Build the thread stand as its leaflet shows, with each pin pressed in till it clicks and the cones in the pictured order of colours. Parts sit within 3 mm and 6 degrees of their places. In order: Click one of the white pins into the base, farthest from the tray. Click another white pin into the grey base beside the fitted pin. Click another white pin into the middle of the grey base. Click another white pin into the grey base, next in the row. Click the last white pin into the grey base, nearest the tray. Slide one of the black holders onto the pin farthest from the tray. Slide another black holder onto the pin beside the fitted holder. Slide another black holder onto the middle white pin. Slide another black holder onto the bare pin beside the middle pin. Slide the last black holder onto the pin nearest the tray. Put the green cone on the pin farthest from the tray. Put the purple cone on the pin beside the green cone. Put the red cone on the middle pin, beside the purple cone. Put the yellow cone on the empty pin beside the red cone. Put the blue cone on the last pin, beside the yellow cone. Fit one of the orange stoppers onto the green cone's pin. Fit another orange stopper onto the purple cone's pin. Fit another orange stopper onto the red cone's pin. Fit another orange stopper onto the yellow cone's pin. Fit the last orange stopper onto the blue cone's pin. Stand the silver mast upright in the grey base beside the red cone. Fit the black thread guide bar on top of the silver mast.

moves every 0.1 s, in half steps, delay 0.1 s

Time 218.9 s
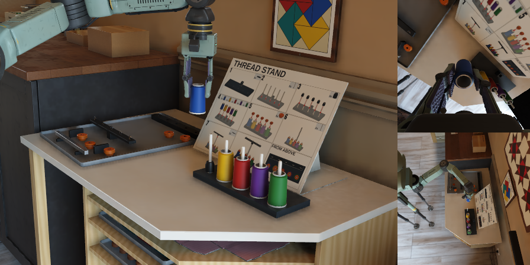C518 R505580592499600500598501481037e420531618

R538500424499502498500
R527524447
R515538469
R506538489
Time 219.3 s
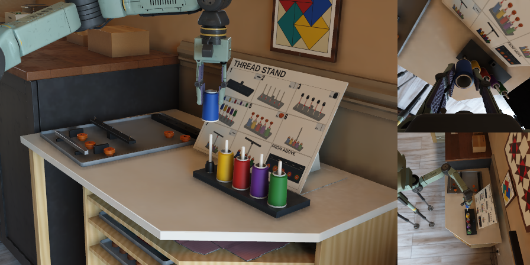C518 R511583579500600500598500480037e428533613

R501528497
hold
hold
hold
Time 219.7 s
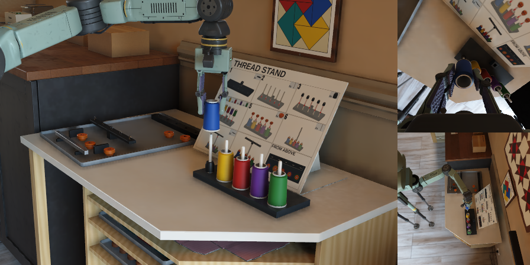C518 R511587579500600500598500480037e428534613

hold
hold
R500520500
R500540500
R500556500
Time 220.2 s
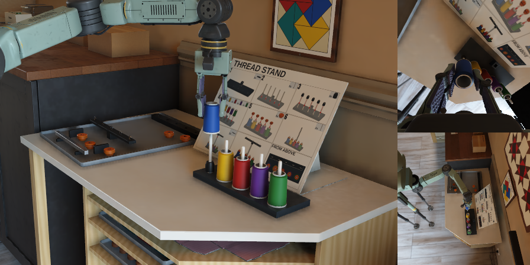C518 R511591579500600500598500480037e428537614

R498562501
R500560500
R500556500
R500546500
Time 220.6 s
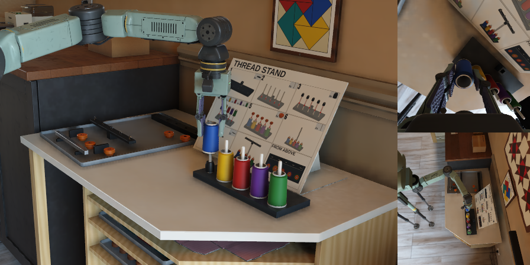C518 R511605579500600500598500480037e428543615

R500538500
R500536500
R500534500
R500528500
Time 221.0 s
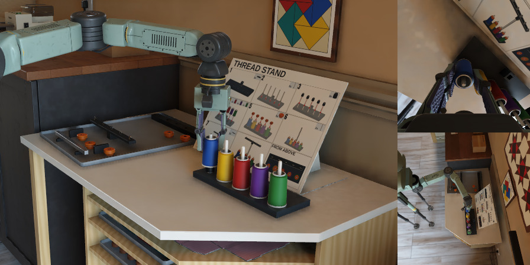C518 R511613579500600500598500480037e429547615

R500522500
R498512501
hold
R500500500
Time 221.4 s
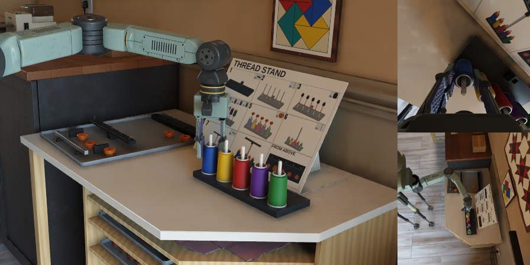C518 R511616579500600500598500480037e429549616

hold
hold
hold
R500500500500500500517
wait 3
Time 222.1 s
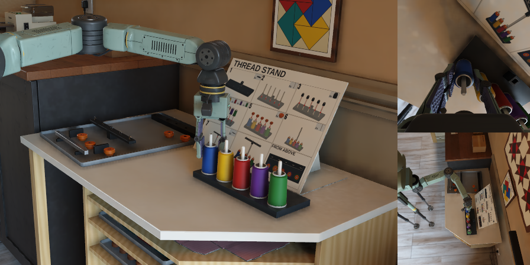C518 R511616579500600500598500480044e429549616

hold
hold
R500488500
R500466500
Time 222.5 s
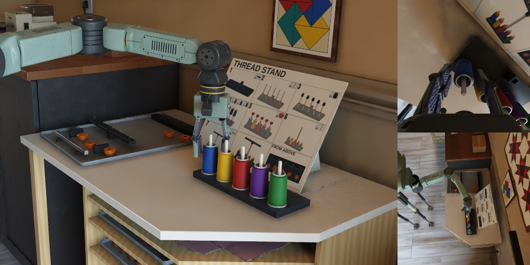C518 R511616579500600500598500480054e429548616

R498440505500498500500
R492420512500496500500
R485414526500492500500
R475424542500488500500
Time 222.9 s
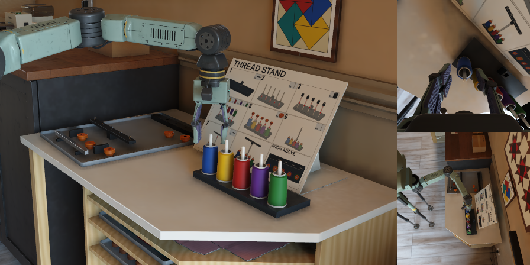C518 R510602581501600500598499482054e426540616

R465452559501488502500
R459484575499486503500
R456508583498486501500
R455526586500486500500
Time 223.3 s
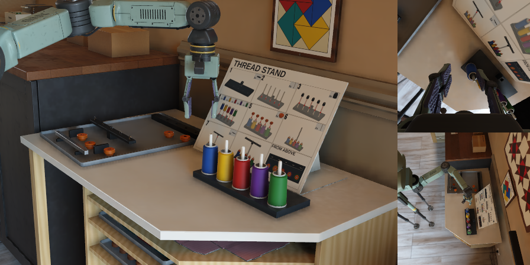C518 R502593595500600500600500492054e414537622

R459534589501484502500
R464536591500484500500
R472536594500484500500
R481534594500484500500
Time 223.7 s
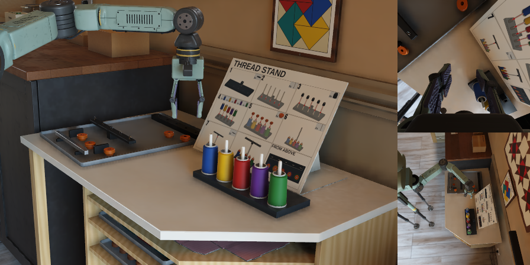C518 R493601615500600499600500504054e403542627

R489534597500484500500
R497536600503484501500
R505536594503486501500
R511538589502488499500
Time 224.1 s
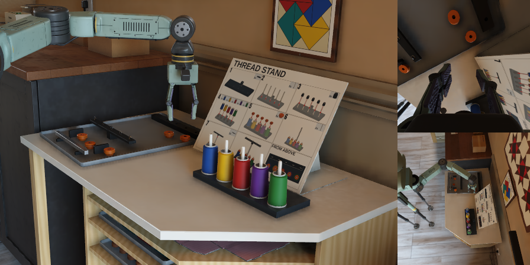C518 R491608636500600499599500516054e402546628

R511544574502492499500
R509552549502496499500
R506550524502498499500
R504540509
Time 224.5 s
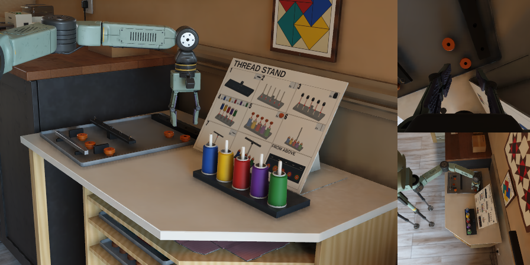C518 R493619650500600499598501521054e406553627

R503524501
hold
hold
hold
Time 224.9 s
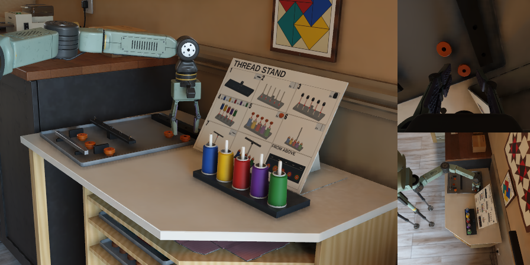C518 R493623651500600500598500521054e406554627

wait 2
R501510502500500500488
R501520502
R501524502
R500518500
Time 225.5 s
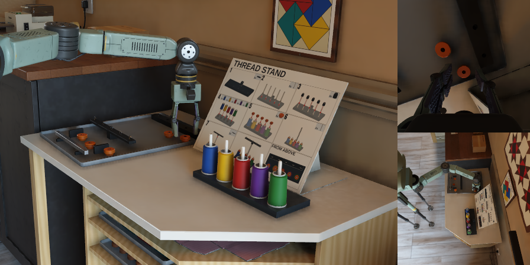C518 R493626651500600500598500522043e407556627

R500510500
R500504500
hold
hold
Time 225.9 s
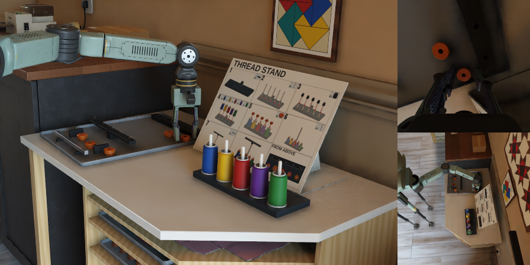C518 R493628651500600500598500522042e407557627

hold
R500500500500500500460
R500500500500500500460
R500500500500500500460
R500500500500500500463
hold
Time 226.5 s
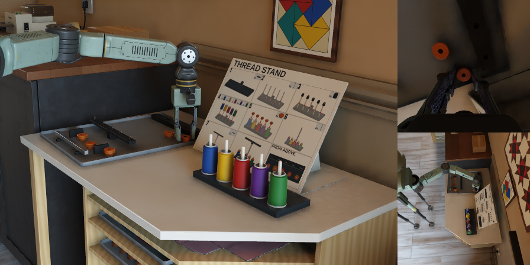C518 R493628651500600500598500522030e407557627

hold
hold
hold
R500488500
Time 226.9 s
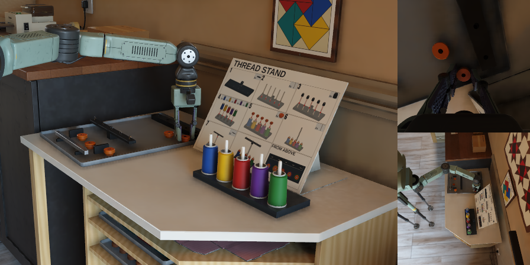C518 R493628651500600500598500522030e407557627

R501464497
R503438488500502500500
R508418474500506500500
R514418452500512500500
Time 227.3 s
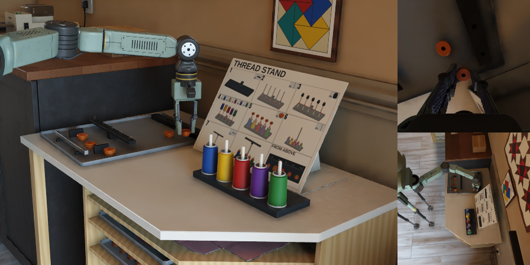C518 R494618649500600500598500520030e406550627

R520426432498516501500
R522442418498520501500
R527454409500526500500
R527468405501528502500
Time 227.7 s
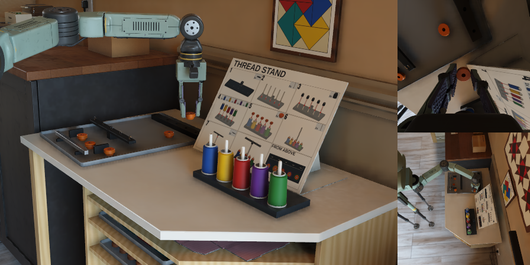C518 R498603633501600500600499507030e409543625

R528474402498528501500
R529478399498528501500
R528480402498528501500
R531478398500528500500
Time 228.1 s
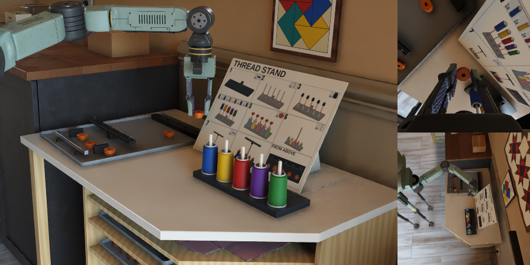C518 R505598612500600500599500485030e417540621

R533478402500528500500
R536478403500528500500
R539478401498528501500
R541478405498528501500
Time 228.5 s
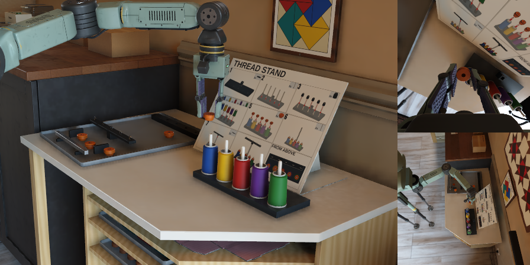C518 R513593590500600501593500464030e428537614

R544478408499528498500
R547478409499528498500
R551478409499528498500
R556478409500528500500
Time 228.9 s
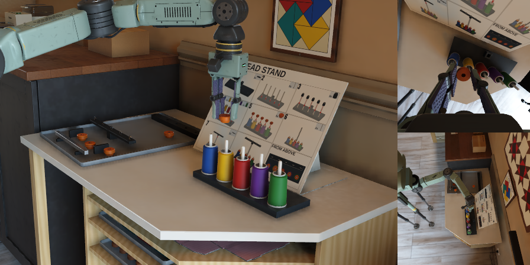C518 R523588569500600500583500444030e442536602

R558478413500528500500
R561478416501526497500
R564478417501524497500
R563482419499520498500
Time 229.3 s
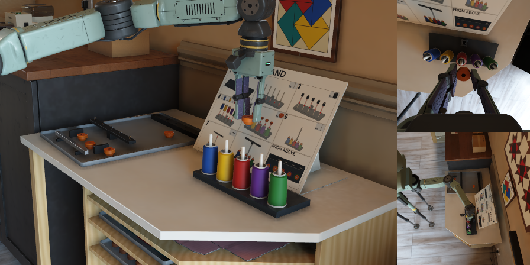C518 R536583550499600500570501429030e456535582

R562490422499514498500
R551508438501508497500
R536530458501504497500
R521540478501502497500
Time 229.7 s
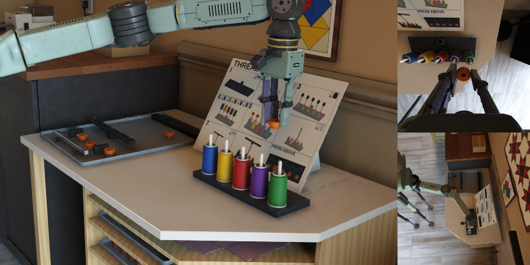C518 R548582534499600499563500422030e464537561

R508540494
R502524499
R500512500
hold
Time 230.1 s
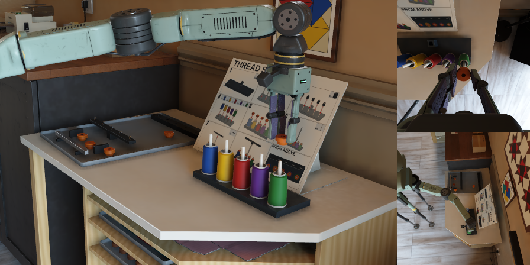C518 R550589533500600500562500422030e465540561

hold
hold
hold
R497518499
R497534497
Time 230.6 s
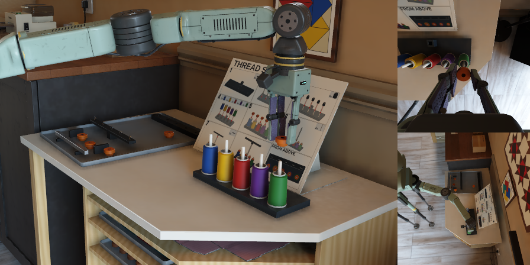C518 R550591532500600500562500422030e465540561

R497538497
R499532498
R500528500
R500526500
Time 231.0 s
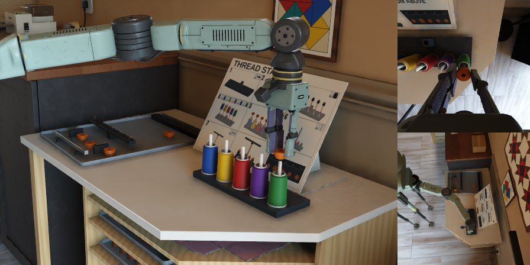C518 R549598532500600500562500422030e465544563

R497526499
R497526499
R500524500
R500524500
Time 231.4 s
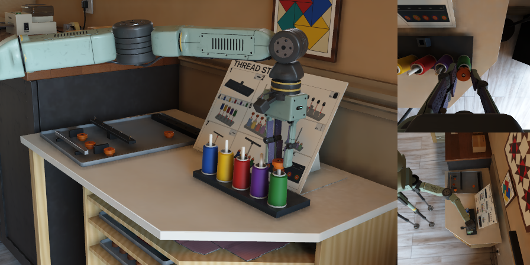C518 R549604532500600500562500422030e465547564

R500522500
R500520500
R500512500
hold
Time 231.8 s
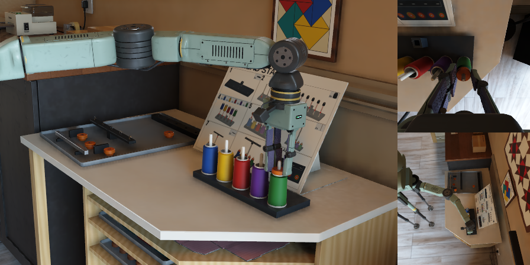C518 R549608532500600500562500422030e465548565

hold
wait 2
R500502500500500500518
hold
hold
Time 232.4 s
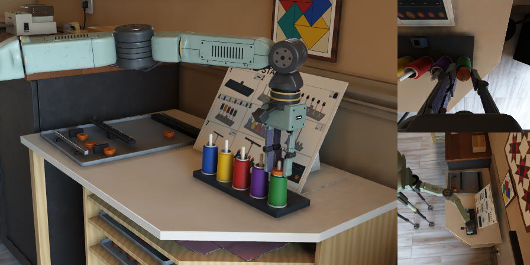C518 R549608532500600500562500422036e465549565

hold
hold
hold
R500488500
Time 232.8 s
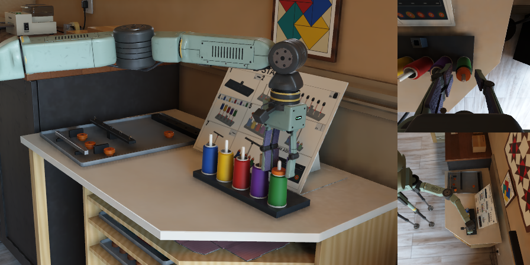C518 R549608532500600500562500422048e465549565

R498466501
R490442507500496500500
R476428520500492500500
R456436535500486500500
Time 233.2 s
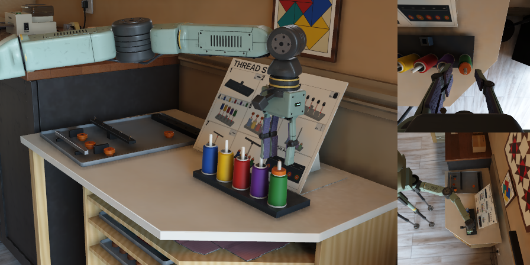C518 R546597534501600500564500424048e463543569

R435454551501478502500
R427478557499472503500
R428498559498468501500
R427510557498464501500
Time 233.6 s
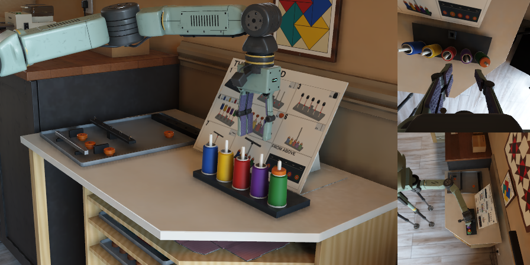C518 R531591546501600500579499438048e452538590

R430514553499464503500
R430518555499464503500e445504568
R432518554499464503500e442510565
R430518555501464502500
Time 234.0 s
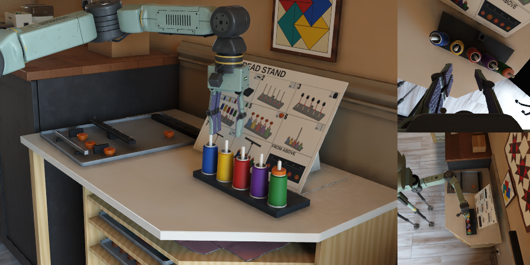C518 R516594557501600500592499462048e439538606

R432518554501464502500
R431518553499464503500
R431518553499464503500
R432518554499464503500
